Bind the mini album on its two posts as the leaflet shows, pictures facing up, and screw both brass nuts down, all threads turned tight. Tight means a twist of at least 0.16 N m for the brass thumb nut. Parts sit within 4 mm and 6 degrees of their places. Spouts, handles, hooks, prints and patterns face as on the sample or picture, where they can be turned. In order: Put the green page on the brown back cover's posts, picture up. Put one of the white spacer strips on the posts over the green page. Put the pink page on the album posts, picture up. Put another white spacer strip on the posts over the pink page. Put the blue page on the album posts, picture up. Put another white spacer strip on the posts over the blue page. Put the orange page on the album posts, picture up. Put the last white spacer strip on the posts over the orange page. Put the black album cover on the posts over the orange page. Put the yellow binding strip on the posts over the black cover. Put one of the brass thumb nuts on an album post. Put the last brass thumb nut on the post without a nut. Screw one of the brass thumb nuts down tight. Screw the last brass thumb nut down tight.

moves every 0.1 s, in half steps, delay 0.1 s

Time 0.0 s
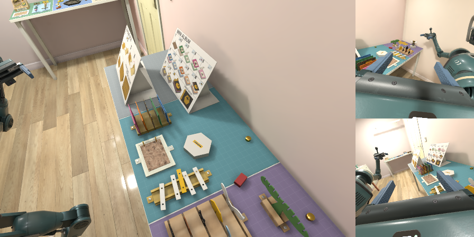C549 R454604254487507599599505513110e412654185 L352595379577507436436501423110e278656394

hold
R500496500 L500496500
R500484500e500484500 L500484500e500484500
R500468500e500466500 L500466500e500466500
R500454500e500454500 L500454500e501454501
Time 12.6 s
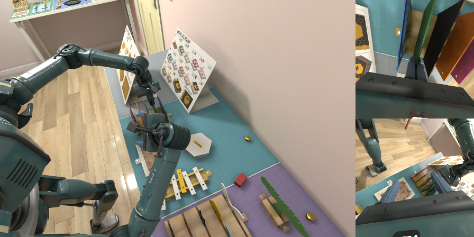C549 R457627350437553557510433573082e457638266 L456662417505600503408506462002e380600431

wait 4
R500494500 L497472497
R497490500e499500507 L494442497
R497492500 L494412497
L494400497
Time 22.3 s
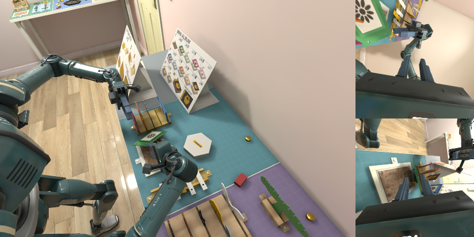C549 R462655348441548565481413546030e448651259 L445630368545516412522403494026e349614438

L493504507482482502500
L495504506487486502500
L497504503490488502500
L499502501
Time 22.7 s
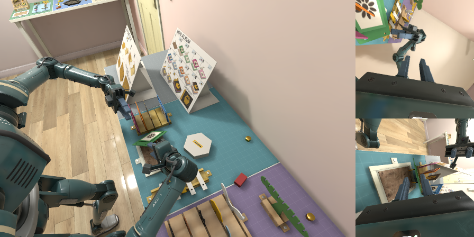C549 R462655348441548565481413546030e448651259 L443630369556506417524403509026e342617438

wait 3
L500500500
hold
R501500501
hold
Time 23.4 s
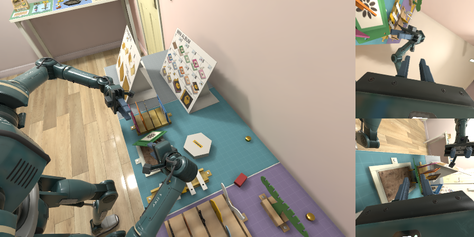C549 R462655348441548565481413547030e448651259 L443631369557505418524403511026e341617438

hold
hold
R489504515499498499500
R480510528497498497500
R476514529
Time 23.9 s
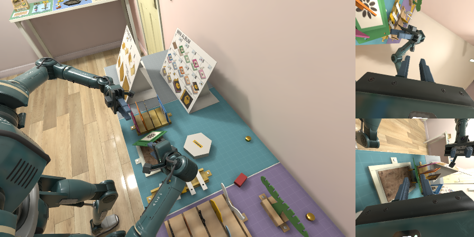C549 R462656349441548565481414547030e448651260 L443631369557505418524403511026e341617438

R478516523e486512517
R480518522
R480518522
R480518522
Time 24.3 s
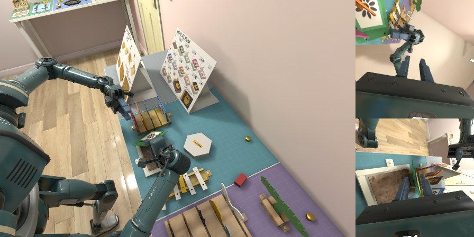C549 R457659354441549564480414547030e445653263 L443631369557505418524403511026e341617438

R481514520
R489510512
R496504504
hold
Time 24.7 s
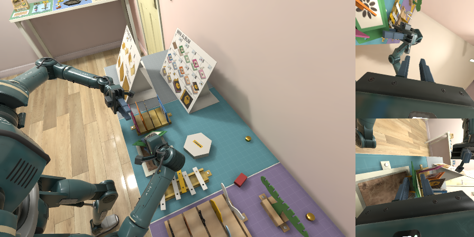C549 R453662358441549564480414548030e444655265 L443631369557505418524403511026e341617438

R500500500500500500470
hold
hold
hold
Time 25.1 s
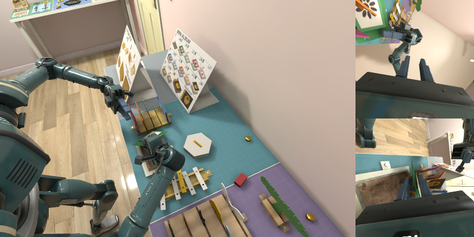C549 R453662359441549564480414548019e444655265 L443631369557505418524403511026e341617438

hold
hold
hold
hold
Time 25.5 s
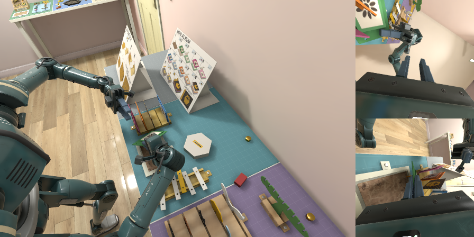C549 R453662358441549564480414548002e444655265 L443631369557505418524403511026e341617438

R503484491
R505470483
R506462479501504501500
R505462480504508504500
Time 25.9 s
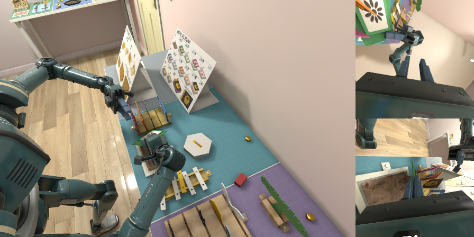C549 R454658356441549564480414548002e445654264 L443631369557505418524403511026e341617438

R504464481509514505500
R502468486512520508500
R502470489515524511500
R503472491517528511500
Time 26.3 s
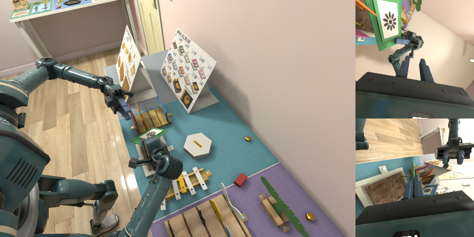C549 R455651353448542574490411544002e443656258 L443631369557505418524403511026e341617438

R503474491519530512500e455536472
R503474491519530512500
R503472491519530512500
R504472490517530511500
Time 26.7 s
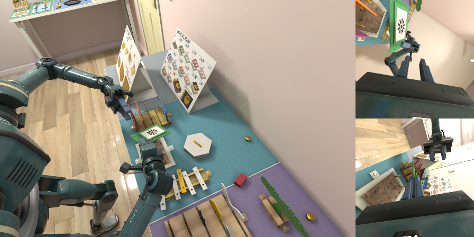C549 R456645351463528589506405532002e435663252 L443631369557505418524403511026e341617438

R504472490516530512500
R504470493516528512500
R501466496517526511500
R499462501514522508500
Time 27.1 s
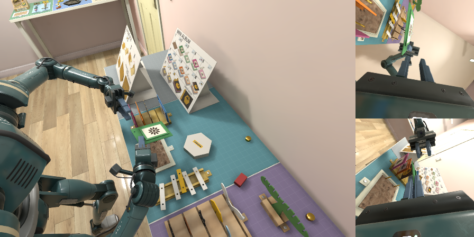C549 R456639349481514597519404518002e425668247 L443631369557505418524403511026e341617438

R496462510509514505500
R493466516
R495480511
hold
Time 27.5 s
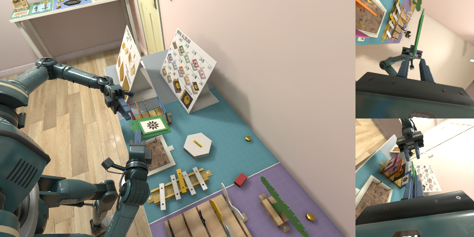C549 R456631351490509599524403511002e422669248 L443631369557505418524403511026e341617438

hold
R500500500
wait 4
L507498484499500499500
L513498471497502497500
L516500466
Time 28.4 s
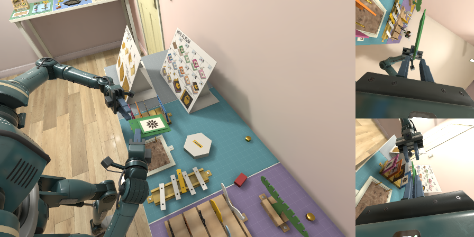C549 R455631351489509599524403511002e423669249 L444630368557505418523403511026e342618438

L519502468
L520500470
L520500472
L519502474
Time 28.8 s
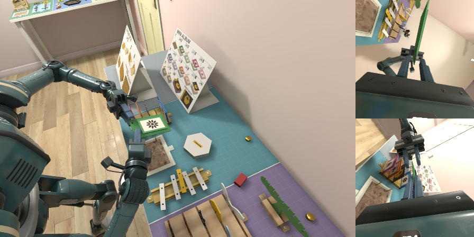C549 R455631351490509599524403511002e423669249 L448630361557503418523403512026e348621437

L518502475
L509500484
L503500494
hold
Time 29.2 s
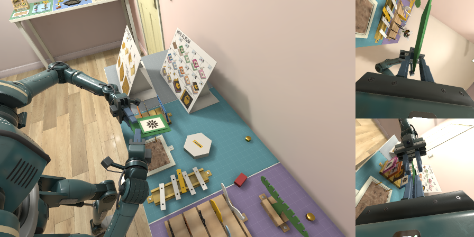C549 R456631351490509599524403511002e423669249 L451631356556503418523403512026e353622436

L500500500499500501474
hold
hold
hold
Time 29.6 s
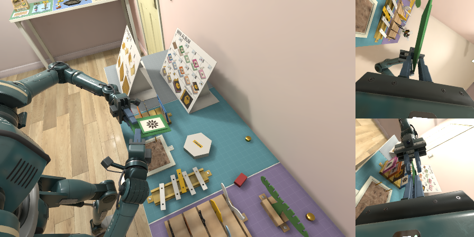C549 R456631351489509599524403511002e423669249 L451631356556503418523403512015e353622436

hold
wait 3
L500500503500500500500
R500500500500500500524
hold
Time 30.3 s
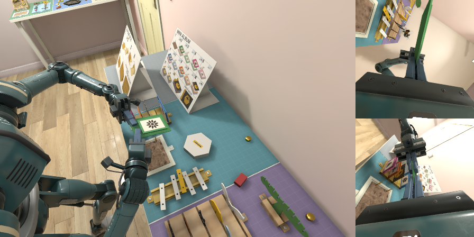C549 R455631351490509599524403511002e423669249 L451631356556504417523403512002e353622436

L500500500
hold
hold
hold
L500500500
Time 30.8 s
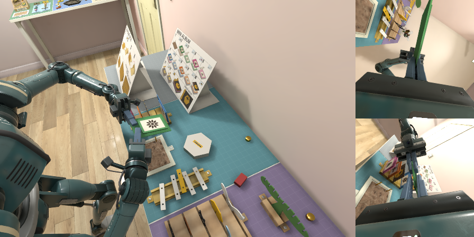C549 R456631351490509599524403511017e423669249 L451631356556504418523403512002e353622436

hold
R501500496
R502498477
R504496455500500500540e492500471
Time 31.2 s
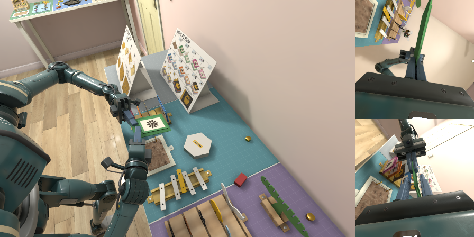C549 R456631350489509599524403511026e423669249 L451631356556503418523403512002e353622436

R506494440497498500540e494496462
R508490442494496500540
R506482467485490505540
R505474494476484508533
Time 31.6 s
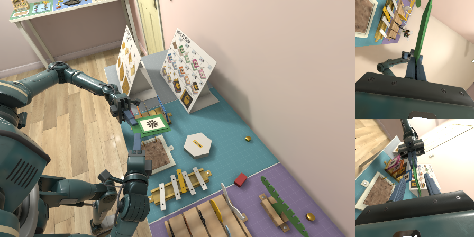C549 R457629338488512598524404515053e423668241 L451631356556504418523403512002e353622436

R505472510472482509500 L500500503506506497500
R503474511471482508500 L500500503513514495500
R502478513471482508500 L500498500517520494500
R502482515469482510500 L499500501520526494500
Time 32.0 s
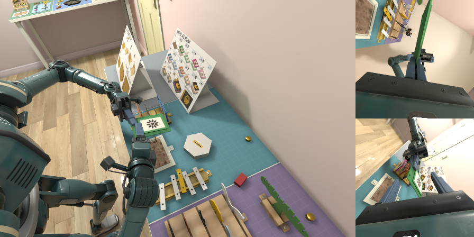C549 R458623340473530592527411537081e439658244 L451631357551507414521402505002e355621436

R499490518471484508500 L499500504521528492500e535472500
R498496520472484509500 L500500506524528492500
R498502523472482509500 L499500504524528492500
R498506523471482508500 L499502504524528492500
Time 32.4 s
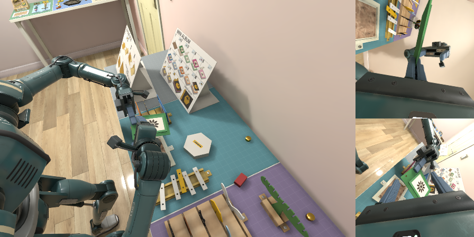C549 R458621344459546579527423558081e451647252 L451631358533519408515402485002e362615436

R497510524471482508500 L500502506522528491500
R497510524472484509500 L500500506522528491500
R498510523475486509500 L500500506524528492500
R499510518478486506500 L499500507522526494500
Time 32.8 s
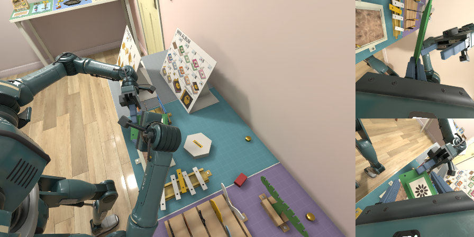C549 R457623349446558562523439576081e457638262 L451631359515533407503406467002e370611435

R498508514483490503500 L500500506520524494500
R499504510489494503500e509478517 L500500506517522494500
L499500504514516494500
R501500501 L500500503510512495500
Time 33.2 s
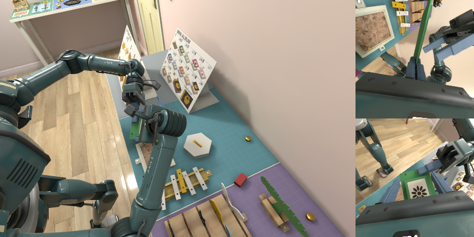C549 R457624352440562551519449584081e460632269 L451631360501546411492411454002e377607432

R500500500500500500500 L500500503507506498500
L500500500503502500500
R500500500
hold
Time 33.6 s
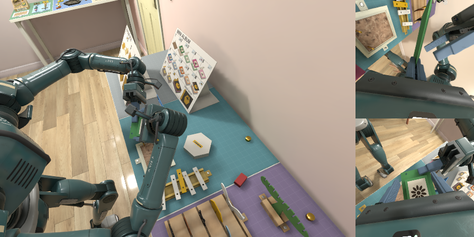C549 R457624352440562551519449584081e460631269 L451631361498550413489414451002e380606431

hold
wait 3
R504512504500498500500
R509522508501496499500
R507524510501496499500
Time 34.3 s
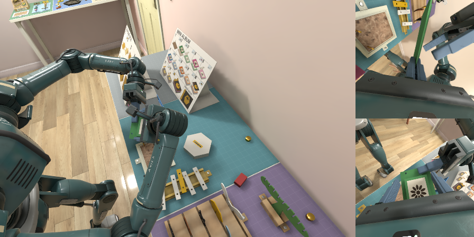C549 R457626353440562550518449584081e460631270 L451631361499549413489413451002e380606431

R505518510
R503514508
R502514507
R502510504
